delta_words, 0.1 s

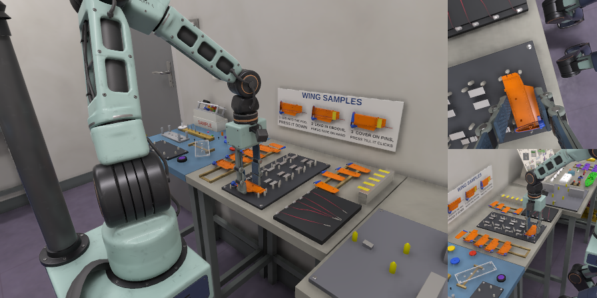R 43 396 703, 1 100 0, -78 1 -62, 42. Base. Camera 423, -3 38 92, 100 7 0

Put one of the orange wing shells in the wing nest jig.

R right 0 open 7 B500500500
